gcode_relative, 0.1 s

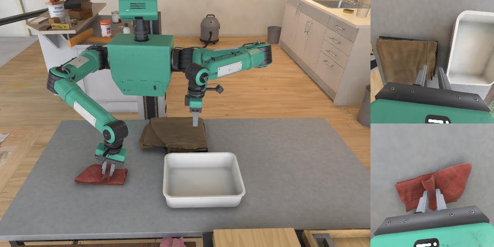R 696 -30 27, 1 -28 -96, 1 -96 28, 18. L 527 311 182, 0 0 -100, 100 0 0, 29. Base. Camera 1509 338 815, -83 -6 -55, -8 100 1

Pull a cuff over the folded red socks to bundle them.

T1 G91 G1 X0.6 Y-1.4 Z0.1 A-1.2 B0.0 C0.0 S13.5
